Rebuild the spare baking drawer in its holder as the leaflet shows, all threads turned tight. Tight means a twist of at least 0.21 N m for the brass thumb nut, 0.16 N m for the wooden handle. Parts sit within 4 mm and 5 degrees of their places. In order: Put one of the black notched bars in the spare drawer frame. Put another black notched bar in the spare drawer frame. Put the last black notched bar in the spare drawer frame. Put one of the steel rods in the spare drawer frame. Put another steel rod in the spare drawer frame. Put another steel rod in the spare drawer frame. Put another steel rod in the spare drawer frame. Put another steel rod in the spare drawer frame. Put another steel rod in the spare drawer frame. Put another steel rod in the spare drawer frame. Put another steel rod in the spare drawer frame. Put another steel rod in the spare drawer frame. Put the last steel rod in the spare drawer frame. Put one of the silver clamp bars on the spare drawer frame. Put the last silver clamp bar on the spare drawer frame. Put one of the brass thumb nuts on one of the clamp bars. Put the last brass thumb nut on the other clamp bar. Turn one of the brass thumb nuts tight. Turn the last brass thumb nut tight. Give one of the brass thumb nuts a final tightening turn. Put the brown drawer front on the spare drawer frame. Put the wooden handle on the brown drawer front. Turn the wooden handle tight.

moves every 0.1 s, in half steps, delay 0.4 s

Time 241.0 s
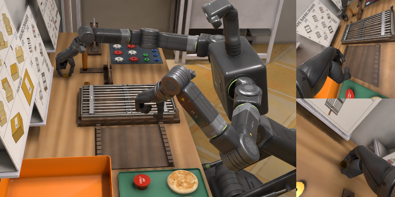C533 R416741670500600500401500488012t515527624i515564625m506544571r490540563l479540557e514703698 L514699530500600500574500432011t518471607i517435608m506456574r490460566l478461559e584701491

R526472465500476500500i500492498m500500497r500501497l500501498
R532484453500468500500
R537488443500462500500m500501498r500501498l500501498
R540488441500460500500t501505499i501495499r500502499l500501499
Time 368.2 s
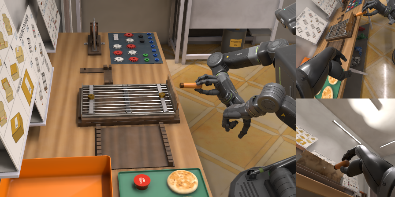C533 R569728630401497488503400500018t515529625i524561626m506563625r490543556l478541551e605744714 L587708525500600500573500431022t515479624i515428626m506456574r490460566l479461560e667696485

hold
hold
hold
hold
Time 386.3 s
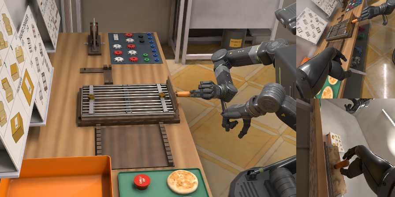C533 R561731621401500488510446416030t515524624i523570626m507569625r490540566l479539559e612742725 L587708525500600500573500431022t515479624i515428626m506456574r490460566l479461560e667696485

Rt501500500i500494500m500495500
Rt501500500i500494500m500495500
Rt501504499i500498499m500499499
Rt501511497i499497498m500498498r500500499l500500499
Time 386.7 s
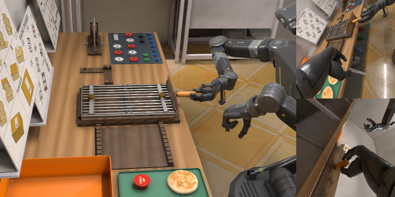C533 R562731621401500488512488402022t515528625i523565626m507565625r490540566l479539559e607725729 L587708525500600500573500431022t515479624i515428626m506456574r490460566l479461560e667696485

Rt501516496i499495498m499496498r500500497l500500497
R501496502475500497500t501516496i499493498m499494498e510526500
R501496502431500493500r500500497e528578491
R501498502397500489500r500500497l501501498e540616474
R501500502385500488500i498492497l501501498e539622452
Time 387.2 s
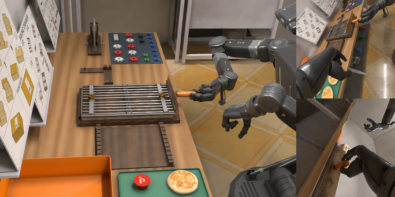C533 R562731620401500488512487402020t515528624i524562626m507563625r490540566l479539559e607725728 L587708525500600500573500431022t515479624i515428626m506456574r490460566l479461560e667696485

R501498502383502490500t503514496r500500497l501501498e530610434
R504498502383502490500r500500497l500500498
R504498502383502490500e522590404
R502498503383500490500i499492498r500501497l500500498
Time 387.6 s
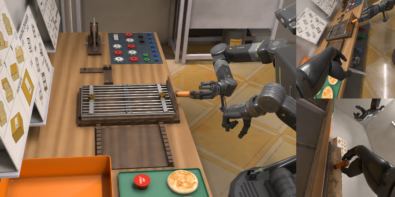C533 R561731620401501488510448415018t514530624i524562626m506563625r490540562l479539556e611738726 L587708525500600500573500431022t515479624i515428626m506456574r490460566l479461560e667696485

R501498502385500488500e521568387
R501498502383502487500
R501498502383502487500r499501499l500501499e527548378
R502498503383502487500
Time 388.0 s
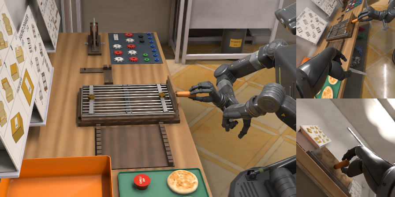C533 R561731620401501487502402481018t514530624i524562625m506563625r491540559l479540553e617759711 L587708525500600500573500431022t515479624i515428626m506456574r490460566l479461560e667696485

R502498503383502487500e530524383
R502498503383500487500e528514389
R502498503386500487500e499492414
R502500503386500487500e467472442
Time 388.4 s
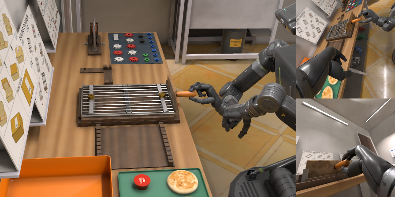C533 R561731620401500487492420559018t514530624i524562626m506563625r490541557l479540552e623772687 L587708525500600500573500431022t515479624i515428626m506456574r490460566l479461560e667696485

R501496502410500489500t502507499i499496499m500497499e459468466
R501498502449500494500t500501500i500501500m500499500e474480482
R501498502504500499500t500499500m500501500
R501498502558500506500t500499500i500502500m500502500e504506522
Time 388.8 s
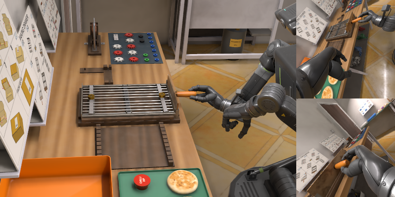C533 R561731621401500487487491599018t514530624i524562626m506563625r490542556l478541551e627774666 L587708525500600500573500431022t515479624i515428626m506456574r490460566l479461560e666696485

R500496503591500510500t500498500i500502500m500502500e535526531
R501498502604500510500t500497500i500503500m500503500e536528546
R503498500605500512500t501495500i500505500m500504500r500499503l500500502
R503498500607500513500t501497500i499504500l500499503
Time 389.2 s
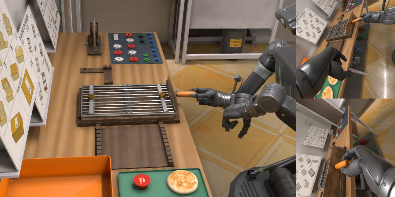C533 R561731621401500488488529595020t513528625i525564626m506564626r490542556l478541551e621770663 L587708525500600500573500431022t515479624i515428626m506456574r490460566l479461560e666696485

R501498502605500515500t501499500r500497505l501497504
R502500503604500513500r500499506l501498505e471468606
R502498503603498511500
R501498502603498511500m501500500r500501503l500500503
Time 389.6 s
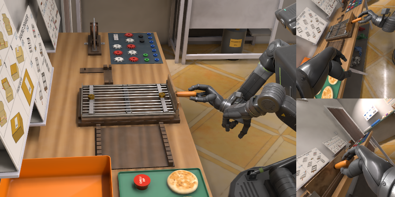C533 R561731620401501488488461592027t514525625i525567626m506567626r490542557l478541552e625774673 L587708525500600500573500431022t515479624i515428626m506456574r490460566l479461560e666696485

R501498502603500511500r500500502e477442601
R501498502604500513500r500500502l500500501
R501498502603498511500e480424592
R501498502601498510500
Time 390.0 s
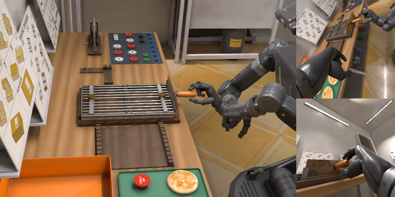C533 R561731621401500488495408540030t514524625i524569626m506569626r490540564l479539557e620768694 L587708525500600500573500431022t515479624i515428626m506456574r490460566l479461560e667696485

R501496502603498511500l500500501e481412573
R503496500603498511500
R501496502603500511500e470396546
R503498500601500510500
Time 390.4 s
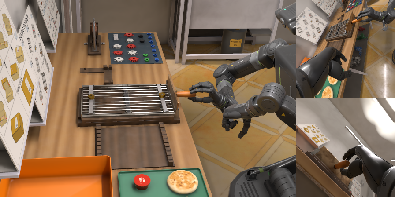C533 R561731620401500488504406467030t514524625i524569626m507569626r490540566l479539559e615755714 L587708525500600500573500431022t515479624i515428626m506456574r490460566l479461560e667696485

R502498503579498507500t501506500i500494500m500494500
R504498502537498502500
R501498502507500499500i500494500m500494500
R501498502494500499500t500500499i500493500m500494500
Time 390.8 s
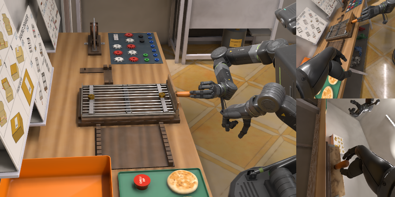C533 R561731620401499488511454412030t514524625i524569626m507569626r490540566l478539560e610736727 L587708525500600500573500431022t515479624i515428626m506456574r490460566l479461560e667696485

R501496502469500496500i500496500m500499500e512534499
R501498502427500491500t500507498i500497498m499497498r500500499l501501499e529580488
R500498503397500489500t501514497i499496498m499496497r500500497l501501498
R501498504387500489500t502518496i499495498m499493497l501500497e536616452
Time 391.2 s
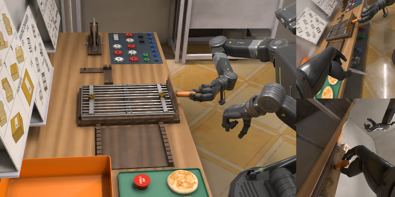C533 R561731621401500488512487402021t515528625i524564626m507564626r490540566l478539560e607725728 L587708525500600500573500431022t515479624i515428626m506456574r490460566l479461560e667696485

R501498502386500490500t503516496r500500497l501500497
R503498500383502490500t503514497i498493498m500492497r500500497e522598414
R503498500382502488500r500500497l501500498
R501496502385502488500m500491496r500500497l500500498e521576393
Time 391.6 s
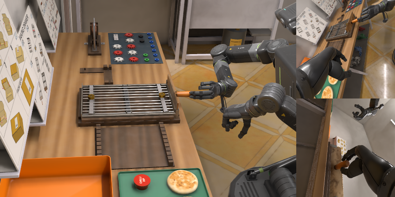C533 R561731620401501488510446416019t514528624i524561625m506563625r490540565l479539559e612739726 L587708525500600500573500431022t515479624i515428626m506456574r490460566l479461560e667696485

R502498503385502488500
R502498503385502488500t502514496m500492497r500501497l500500498e524558380
R501498502385502488500
R501498502385502488500r500501498l500501498e526534381
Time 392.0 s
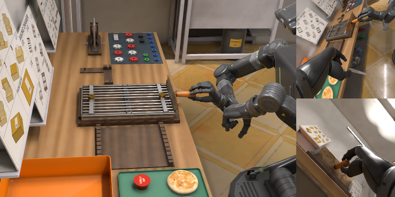C533 R561731620401501487501402482018t515530624i524562626m506563626r490540562l479539556e617759710 L587708525500600500573500431022t515479624i515428626m506456574r490460566l479461560e667696485

R502498503383502487500
R501498502383502487500e528512389
R501498502385502486500r500501499l500501499e500492412
R501498502386500487500e467472442
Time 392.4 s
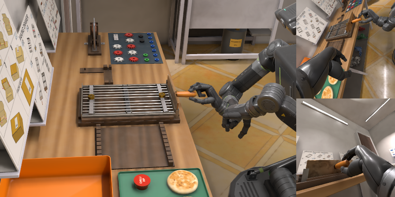C533 R561731620401500487492420560018t515530624i523562626m506563625r490540558l479539553e623772687 L587708525500600500573500431022t515479624i515428626m506456574r490460566l479461560e666696485

R501498502409500490500t501507498i500496499m500496498e460470468
R501498502449500494500t500499500i500499500m500499500r500499501l500499501e473480485
R501498502504500499500i500501500m500501500
R500498503558500506500t500498500i499502500m500501500e504508522
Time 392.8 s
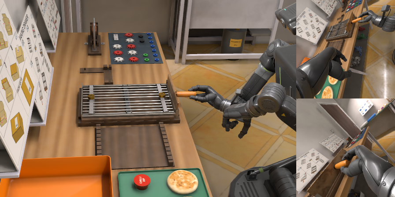C533 R561731620401500488488491599018t514530624i523562626m506563626r490541557l478541552e627774666 L587708525500600500573500431022t515479624i515428626m506456574r490460566l479461560e666696485

R500498503591500510500t500498500i499502500m500502500e533526530
R501498502603500511500t500498500i500503500m500503500e536528546
R504496502605500512500t500496500i500505500m500505500r500500502l501500502
R504498502607500513500t501498500
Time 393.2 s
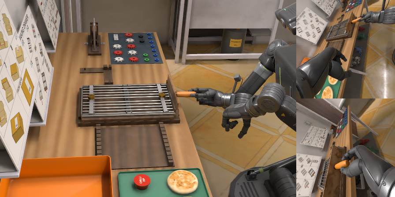C533 R561731620401500488488529595021t514528624i524563626m506564626r491541558l478540552e621770663 L587708525500600500573500431022t515479624i515428626m506456574r490460566l479461560e666696485

R501498502604500513500r500501505l501499505
R501498502604500513500r500500504l500499504e470468602
R501498502604500513500l500499504
R501498502604498513500m500499499r499500502e473448605
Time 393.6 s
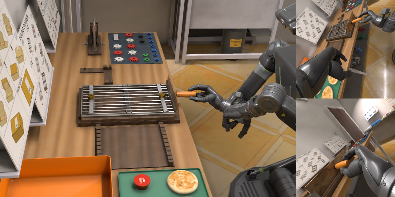C533 R561731620401501487488461591026t514526624i523567626m506568626r491540558l478540553e625774673 L587708525500600500573500431022t515479624i515428626m506456574r490460566l479461560e666696485

R501498502603498511500r499500502
R502498503603500511500l500500501e479434597
R501500502603500511500r500500502
R501498502603498511500e481418583
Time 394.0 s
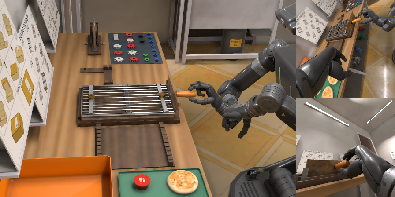C533 R561731620401500488495408539030t515524624i523569626m506570626r491540563l479539558e620768694 L587708525500600500573500431022t515479624i515428626m506456574r490460566l479461560e667696485

R501496502601498510500
R502496503603498511500e477404561
R503496500603498511500
R503496500604498510500e462384529
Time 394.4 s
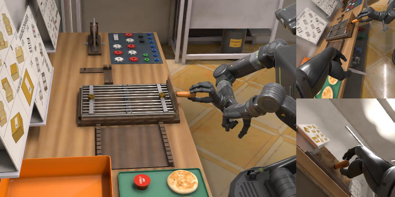C533 R561731621401500489504406466030t515524624i523569626m506569625r490540565l478539559e615755714 L587708525500600500573500431022t515479624i515428626m506456574r490460566l479461560e667696485

R503496500579498507500t500505500i500494499m500496500
hold
R502500503507500499500t500505500i500494500m500496500
Rt500499500i500496500m500495500
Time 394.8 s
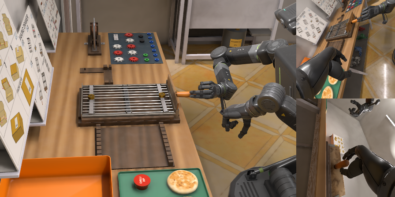C533 R561731621401499488511454412030t515524624i523569626m506569625r490540566l478539560e610736727 L587708525500600500573500431022t515479624i515428626m506456574r490460566l479461560e667696485

R501498502t500499500i500501500
Rm500495500
Rt500504499i500497499m500499499
R500498503475500497500t501510498i500494499m500498499r500500498l501501499
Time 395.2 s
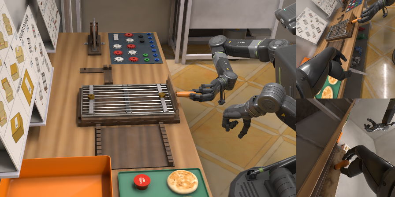C533 R561731620401500488512488402022t515527625i523564625m506565625r490540566l478539560e606724728 L587708525500600500573500431022t515479624i515428626m506456574r490460566l479461560e667696485

R500498503430500491500m500498498r500500497l501500497e530582489
R501500502397500489500t501510498i499495499m500497499e539614472
R501498502386500490500t503510497i499494498m500496498r500500497l501500497
R501498502385502488500t503512497m500495498r500500497l501501497e530610434
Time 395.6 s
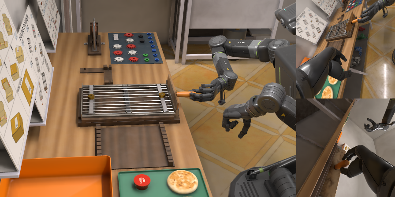C533 R561731620401500488512487402022t515526625i523564625m506562625r490540566l478539560e606724728 L587708525500600500573500431022t515479624i515428626m506456574r490460566l479461560e667696485

R503498500382502488500t504513497i499493498m499494498
R503498500383500490500t504514496r500500497l500500498e518588402
R503498500383500490500l500500498
R503498500383502490500i498493498m500495498r500501497l500500498e522568384
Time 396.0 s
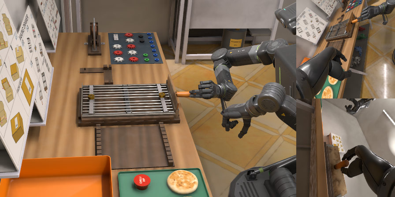C533 R561731621401501488509432427019t513529624i524562625m506562625r490540563l479539557e613744724 L587708525500600500573500431022t515479624i515428626m506456574r490460566l479461560e667696485

R503498500383502487500l500501498
R504498502383502487500
R504498502383502487500i499492498r500501498l500501499e529536381
R504498502383502487500
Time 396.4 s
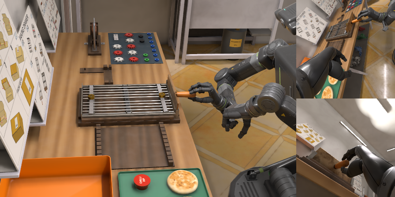C533 R561731621401500487499400502018t514529624i524562625m506561625r490540560l479540554e618763705 L586708525500600500573500431022t515479624i515428626m506456574r490460566l479461560e667696485

R502498503383500487500e528514389
R502498503383500487500r499501499l500501499e501494413
R502496503383502487500e466472440
R501496502407502488500t502507499i499496499m500498499r500501500e457468465
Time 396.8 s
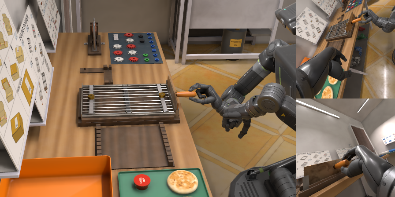C533 R561731620401500487490434575018t514529624i524563625m506561625r490541557l479541552e624773681 L587708525500600500573500431022t515479624i515428626m506456574r490460566l479461560e667696485

R501498502449500494500t500501500i499500500m500500501r501499500l500499501e475482484
R502498503506500501500t500499500i500501500m500501500
R501498502558500506500t500499500i500502500m500502500e506508524
R500498503591500510500t500498500i500502500m500502500e535526531
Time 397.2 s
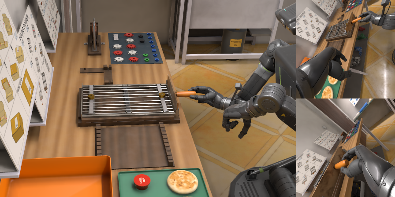C533 R561731620401499487488512598018t514529624i524562625m506561625r490542556l478542551e625772664 L587708525500600500573500431022t515479624i515428626m506456574r490460566l479461560e667696485

R501498502604500510500t500498500i500503500m500503500e536528546
R504498502605500512500t501496500i500505500m500505500r500499502l501499502
R503498500607500513500t501497500m500505500r499499506l501499505
R501498502605500512500t501499500r499499505
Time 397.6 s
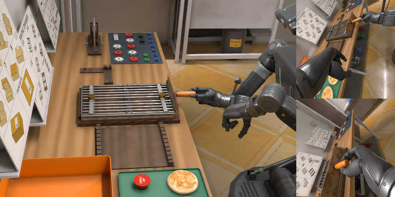C533 R561731621401500488488516598021t514527624i524564626m506563625r491541556l478541551e622770665 L587708525500600500573500431022t515479624i515428626m506456574r490460566l479461560e666696485

R501498502604500513500e470468605
R501498502604498513500r500501504l500500502
R501498502603498511500r500500504e473448605
R501498502603500511500r500501503l500500502
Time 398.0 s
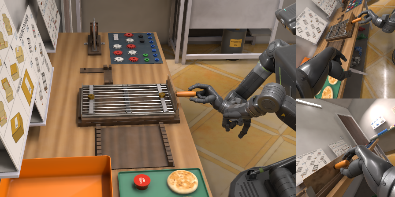C533 R561731620401500488490444582029t514524624i524569626m506568625r491540558l478540554e624773678 L587708525500600500573500431022t515479624i515428626m506456574r490460566l479461560e666696485

R502498503603500511500i499500500r500500502e479432597
R501498502601498510500
R501498502603498511500l501500501e482418585
R501498502603498511500
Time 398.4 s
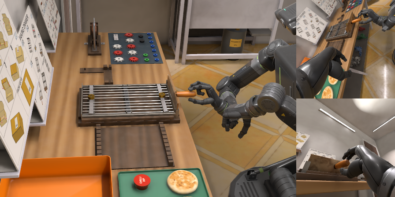C533 R561731620401500488497402522030t515524624i524570626m506569625r490541564l478540557e618765699 L587708525500600500573500431022t515479624i515428626m506456574r490460566l479461560e667696485

R501496502603498511500e477406561
R503496500604498510500
R503496500601498510500e464386528
R504496502580498509500t500505500i500494500m500495500
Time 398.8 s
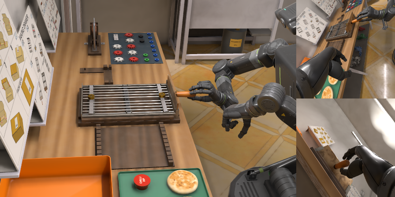C533 R561731620401500488506414450030t515524624i523570626m506569625r490541566l478540559e614750718 L587708525500600500573500431022t515479624i515428626m506456574r490460566l479461560e667696485

hold
R501500502506500498500t500505500i500494500m500495500
R500498503493500498500t501500500i500494500m500495500
R501498502469500496500t500499500i500494500m500495500
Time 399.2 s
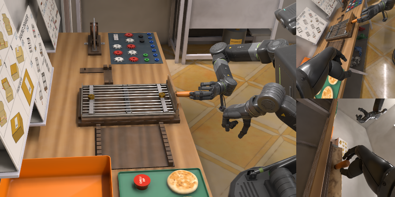C533 R561731620401500488512471405030t515524624i523570626m506569625r490541566l479540559e608730728 L587708525500600500573500431022t515479624i515428626m506456574r490460566l479461560e667696485

R501498502428502492500t500504499i500498499m500499499e529586488
R501498502397502489500t501512497i500498498m500498498r500500498l500500499
R500498503386500490500t502517495i499496498m500496497r500500497l500500497e536616452
R502498503383500490500i499495498m500494497
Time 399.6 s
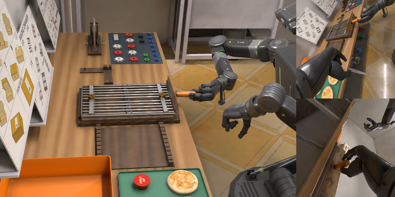C533 R561731620401500487512486402021t515528625i523563626m506564626r490541566l479540559e607725728 L587708525500600500573500431022t515479624i515428626m506456574r490460566l479461560e667696485

R504496502383500490500t502513496i499494498m500492497r500500497e522596417
R503498500385502488500t502512497i499493498r500500497l501501498
R504496502385502488500l501501498e519578394
R504498502383502490500r500500497l500501498
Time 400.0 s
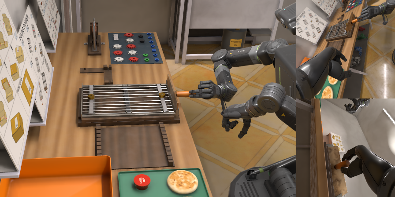C533 R561731620401501488508431428018t514530624i524562625m506564625r490541564l479540558e613744723 L587708525500600500573500431022t515479624i515428626m506456574r490460566l479461560e667696485

R502498503385502488500e525556382
R502498503385502488500t502514496r500501497l500500498
R502498503383502487500e529536381
R502498503383502487500r500501498l500501498
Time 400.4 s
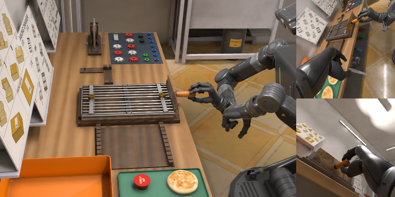C533 R561731620401501487499400503018t515530624i524561625m506564625r490540561l479540555e618763705 L587708525500600500573500431022t515479624i515428626m506456574r490460566l479461560e667696485

R502498503386500487500e528514392
R502498503389500488500r500501498l500501498e499492417
R501498502386500487500e466472443
R503498500410500489500t501507498i499497499m500497499r500501500l500500499e460468468
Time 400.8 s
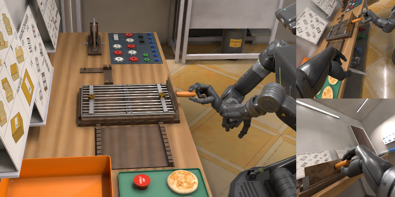C533 R561731620401500487490435575018t515529624i524561625m506563625r490541558l479541553e624773681 L587708525500600500573500431022t515479624i515428626m506456574r490460566l479461560e667696485

R503498500452500494500t499500500i500499500m500499500r500499501l500500501e475480484
R501498502504500499500t500499500i500501500m500501500
R501498502558500506500t500498500i500501500m500501500e504508522
R501496502591500510500t500498500i500502500m500502500e533526530
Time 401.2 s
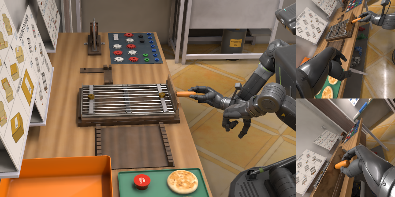C533 R561731621401499487487513598018t515530624i524561625m506563625r490542556l478542551e625772664 L587708525500600500573500431022t515479624i515428626m506456574r490460566l479461560e666696485

R501498502603500511500t500497500i500502500m500503500e536528546
R502498503605500512500t500497500i500503500m500503500
R501498502607500513500t500498500i500504500r500500501l500499501
R501498502605500515500r500498503l501498503
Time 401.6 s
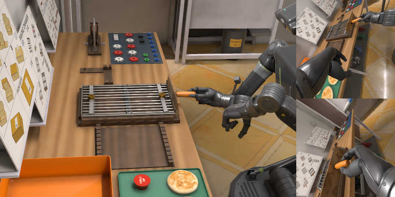C533 R561731621401500488488516598021t515528624i524563625m506565625r490541557l478542552e621770665 L587708525500600500573500431022t515479624i515428626m506456574r490460566l479461560e666696485

R501498502604500513500i499503500m500501500r500499506l500499503e470468602
R503498500603500511500r500500504l501499505
R501496502603498511500r500500503e473448605
R502498503603498511500r500500502l501499504
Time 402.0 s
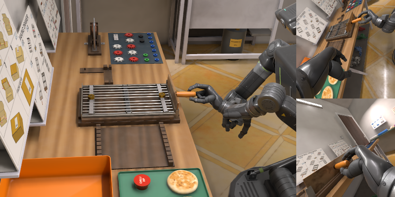C533 R561731620401501488489444582028t515525624i524566625m506568625r490541557l478542552e624773678 L587708525500600500573500431022t515479624i515428626m506456574r490460566l479461560e666696485

R502498503601498513500e479432597
R501498502603500511500r500500502
R501498502604500510500e481418583
R501498502604498510500r500500502
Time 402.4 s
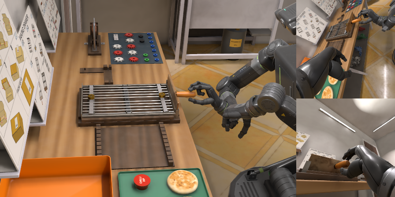C533 R561731620401500488497402521030t515525624i523569625m506569625r491540563l479540557e618765699 L587708525500600500573500431022t515479624i515428626m506456574r490460566l479461560e667696485

R501496502603498511500e478404563
R501496502603498511500
R503496500601498510500e462386529
R504496502579498507500t500504500i500495500m500495500
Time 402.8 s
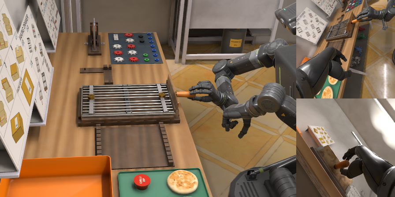C533 R561732620401500489505414449030t515524624i523569625m506569625r491540565l479539559e614751718 L587708525500600500573500431022t515479624i515428626m506456574r490460566l479461560e667696485

hold
Rt500504500i500495500m500494500
Rt500499500i500494500m500494500
Ri500494500m500494500
